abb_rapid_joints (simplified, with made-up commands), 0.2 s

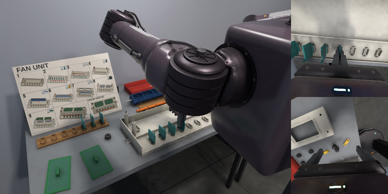R joints 122 53 -133 101 -70 15 -133, 484 -318 130, 0 0 -100, -100 5 0, 110. L joints 100 16 -118 109 -63 1 11, 384 37 38, 0 0 -100, 18 -98 0, 3. Torso joints 700. Base. Camera -198 417 569, 81 -30 -51, -34 -94 1
T_ROB_R: MoveAbsJ [121.7,52.9,-133.1,100.9,-70.0,14.9,-133.3], v10, fine, tool0;
T_ROB_R: g_MoveTo 110.0;
T_ROB_L: MoveAbsJ [99.6,16.2,-118.2,109.0,-63.0,0.7,10.8], v10, fine, tool0;
T_ROB_L: g_MoveTo 3.0;
Set_torso [699.8];
Set_base [0.0,0.0,0.0];

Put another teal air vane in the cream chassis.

T_ROB_R: MoveAbsJ [121.7,52.8,-133.1,100.8,-70.0,14.9,-133.3], v10, fine, tool0;
T_ROB_L: MoveAbsJ [99.2,16.1,-118.4,108.7,-62.8,0.4,10.5], v20, fine, tool0;
T_ROB_L: g_MoveTo 0.0;
